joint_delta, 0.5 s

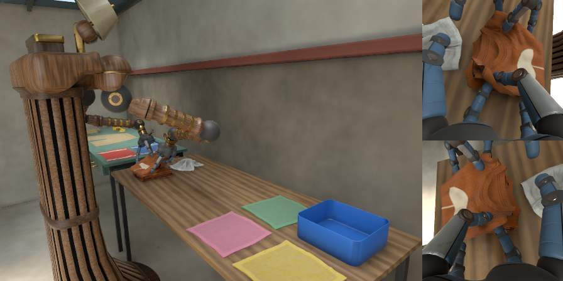R joints 26 67 -106 108 64 -42 148, 527 209 113, 2 66 -75, 49 -66 -56, 0, tips 0 -13 177, 116 0 177, 0 6 174, -116 0 177. L joints 86 70 -105 101 108 -71 66, 536 364 114, -3 -66 -75, -54 -62 57, 0, tips 0 13 177, 115 0 177, -1 -7 173, -116 0 177. Torso joints 381. Base. Camera -379 -1419 649, 62 75 -22, 77 -64 -4

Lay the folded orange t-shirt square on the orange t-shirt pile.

R451506515449516433556500t500517489i499500500m500481487r500500501 L461521478505432538614499t500484490i500500499m501518488r501500501
